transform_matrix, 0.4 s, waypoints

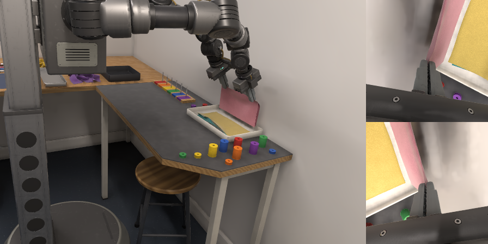R 753 -163 154, 52 5 -85, 85 10 52, 2. L 734 20 154, 52 6 -85, -85 -9 -52, 2. Base. Camera -95 -1162 563, 43 81 -40, 90 -43 10
right matrix: -0.111 0.848 0.518 0.753 0.994 0.097 0.054 -0.163 -0.004 0.521 -0.853 0.154; gripper: 0.002
left matrix: 0.106 -0.847 0.521 0.734 -0.994 -0.090 0.055 0.020 0.000 -0.523 -0.852 0.154; gripper: 0.002
base: 0.000 0.000 0.000

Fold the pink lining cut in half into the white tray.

right matrix: -0.110 0.841 0.529 0.756 0.994 0.097 0.053 -0.162 -0.007 0.532 -0.847 0.153; gripper: 0.000
left matrix: 0.106 -0.845 0.524 0.736 -0.994 -0.091 0.055 0.020 0.002 -0.527 -0.850 0.152; gripper: 0.000
